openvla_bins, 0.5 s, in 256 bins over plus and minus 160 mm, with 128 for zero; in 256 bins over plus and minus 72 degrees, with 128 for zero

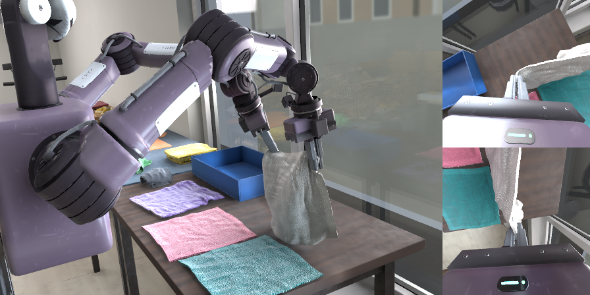R 222 39 1037, 22 94 27, 88 -31 36, 3. L 138 -4 1207, 48 77 41, 2 46 -89, 3. Base. Camera 544, -8 -97 -25

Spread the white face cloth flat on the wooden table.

158 158 159 139 137 118 0 158 158 160 132 131 124 11 128 128 128
